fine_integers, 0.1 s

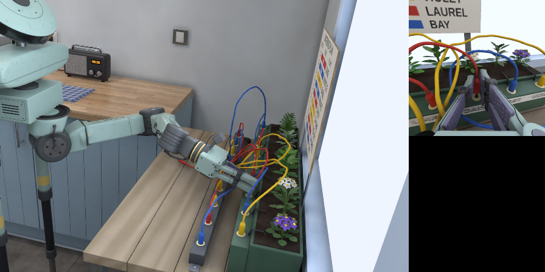R 880 -153 126, 93 -25 -26, -26 -97 0, 11. Base. Camera 849 -1045 628, -11 91 -40, 98 16 10
88044,-15318,12586,23527,-3143,18061,1090,0,0,0

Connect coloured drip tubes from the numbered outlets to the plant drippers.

87589,-15200,11872,23518,-3110,18047,0,-1,4,0
